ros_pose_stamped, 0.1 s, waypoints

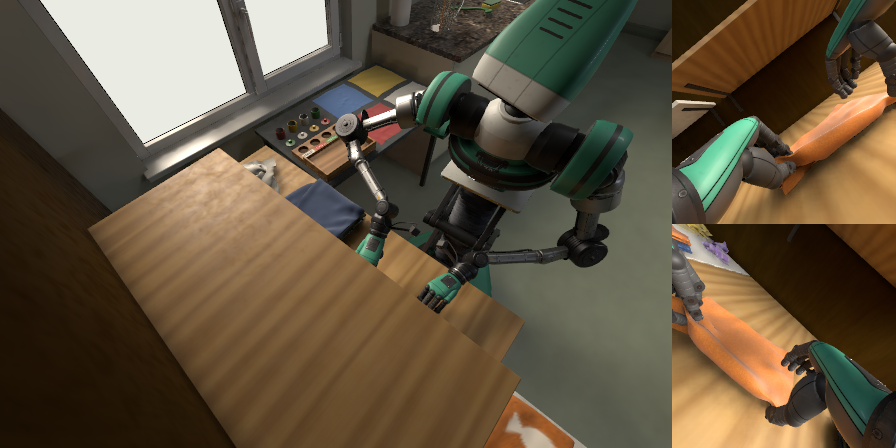R 512 -127 48, 27 7 -96, 94 20 28, 65, tips 15 7 125, 21 87 125, 4 87 125, -12 87 122, -27 89 109. L 498 49 41, 65 -15 -74, -72 16 -67, 2, tips 17 -36 124, 21 -53 126, 4 -51 126, -13 -47 122, -27 -49 110. Base. Camera 879 112 949, -41 -41 -81, -65 76 -6
right_pose: {position: {x: 0.5116, y: -0.1273, z: 0.0484}, orientation: {x: 0.624, y: 0.768, z: 0.113, w: 0.086}}
right_gripper: {position: 0.0649}
right_thumb: {thumb_x: 0.0151, thumb_y: 0.0068, thumb_z: 0.1246}
right_index: {index_x: 0.0209, index_y: 0.0867, index_z: 0.1255}
right_middle: {middle_x: 0.0043, middle_y: 0.0867, middle_z: 0.1252}
right_ring: {ring_x: -0.0122, ring_y: 0.0871, ring_z: 0.1219}
right_little: {little_x: -0.0270, little_y: 0.0887, little_z: 0.1093}
left_pose: {position: {x: 0.4977, y: 0.0491, z: 0.0408}, orientation: {x: -0.585, y: 0.727, z: -0.282, w: 0.223}}
left_gripper: {position: 0.0015}
left_thumb: {thumb_x: 0.0170, thumb_y: -0.0357, thumb_z: 0.1241}
left_index: {index_x: 0.0214, index_y: -0.0529, index_z: 0.1264}
left_middle: {middle_x: 0.0037, middle_y: -0.0514, middle_z: 0.1261}
left_ring: {ring_x: -0.0127, ring_y: -0.0471, ring_z: 0.1219}
left_little: {little_x: -0.0271, little_y: -0.0494, little_z: 0.1096}
base: {forward: 0.0000, left: 0.0000, turn_left: 0.000}

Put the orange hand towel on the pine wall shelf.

right_pose: {position: {x: 0.5107, y: -0.1260, z: 0.0498}, orientation: {x: 0.623, y: 0.773, z: 0.098, w: 0.070}}
right_gripper: {position: 0.0651}
right_thumb: {thumb_x: 0.0152, thumb_y: 0.0069, thumb_z: 0.1247}
right_index: {index_x: 0.0212, index_y: 0.0873, index_z: 0.1254}
right_middle: {middle_x: 0.0044, middle_y: 0.0870, middle_z: 0.1250}
right_ring: {ring_x: -0.0122, ring_y: 0.0867, ring_z: 0.1219}
right_little: {little_x: -0.0272, little_y: 0.0899, little_z: 0.1094}
left_pose: {position: {x: 0.4978, y: 0.0492, z: 0.0409}, orientation: {x: -0.585, y: 0.727, z: -0.282, w: 0.223}}
left_gripper: {position: 0.0000}
left_thumb: {thumb_x: 0.0216, thumb_y: -0.0792, thumb_z: 0.0984}
left_index: {index_x: 0.0181, index_y: -0.0234, index_z: 0.1110}
left_middle: {middle_x: 0.0047, middle_y: -0.0374, middle_z: 0.1183}
left_ring: {ring_x: -0.0126, ring_y: -0.0468, ring_z: 0.1218}
left_little: {little_x: -0.0279, little_y: -0.0502, little_z: 0.1096}
base: {forward: 0.0000, left: -0.0004, turn_left: 0.000}
